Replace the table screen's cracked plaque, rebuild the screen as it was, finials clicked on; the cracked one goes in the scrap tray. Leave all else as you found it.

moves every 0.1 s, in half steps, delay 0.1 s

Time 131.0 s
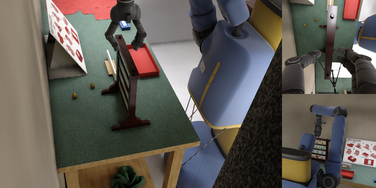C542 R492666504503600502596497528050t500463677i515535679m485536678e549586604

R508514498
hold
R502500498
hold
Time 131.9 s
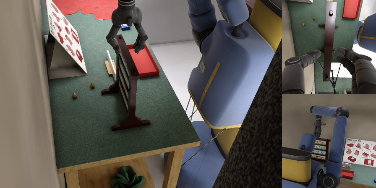C542 R493669504504600501596496528049t500464677i515535679m485535678e545587606

R502530498t500506500i500494500m500495500
R502524500t500506500i500494500m500495500
R504514499t500506500i500494500m500495500
Rt500506500i500494500m500495500
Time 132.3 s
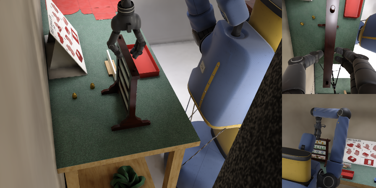C542 R492675504504600501596496528034t500472677i515527679m485529678e540590608

Rt500501500i500494500m500495500
Ri500499499m500495500
Rm500495500
Rt500507498i500494498m500497499
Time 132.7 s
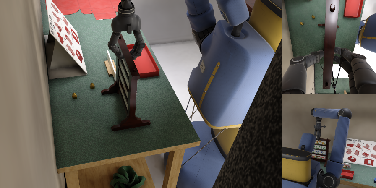C542 R493676504504600501596496528028t500473677i515524679m485523678e539590608

Rt500518494i500486496m500490496
Rt500527489i500479493m500483493
Rt500529487i500477492m500480492
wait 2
R504488499
R504476499
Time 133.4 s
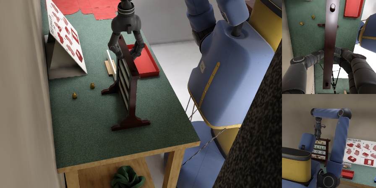C542 R493676504504600501596496527024t500476677i515522678m485522678e539590608

R503460497
R505450495
R512450489500506502500
R521458477502512502500
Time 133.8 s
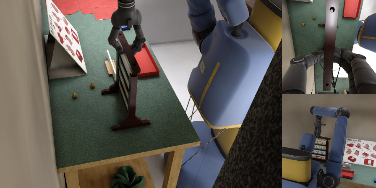C542 R493669504504600501596496527024t500476677i515522679m485522677e545588606

R539466454502518500500
R557472434500526500500e532494452
R567488427500532502500e517500457
R572504428500536502500e496508464
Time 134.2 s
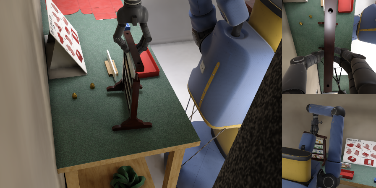C542 R500663495504600501599496514024t500476677i515522679m485523678e552586598

R563522434498536500500e473516473
R556538440498536500500e452524478
R547550446498536498500e436532480
R544556449498536498500e439530483
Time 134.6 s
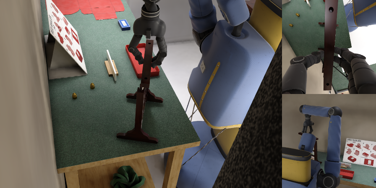C542 R514668481503600501599497486023t500476677i515522679m485523678e548589590

R541566454498536498500e445530484
R539576454498536500500
R535568463498536500500t500517493i500485494m500488496
R539586466500536498500t500510498i500489496
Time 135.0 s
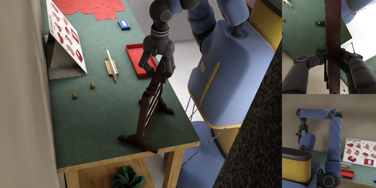C542 R522678471502600499591498459000t500493668i515509674m485512674e539594586

R536610471501536496500t500508500i500493498m500488497
R494496499502492500500e504496507
Rt500511500i500489496m500479494e526480523
Rt500518493i500488495m500489497
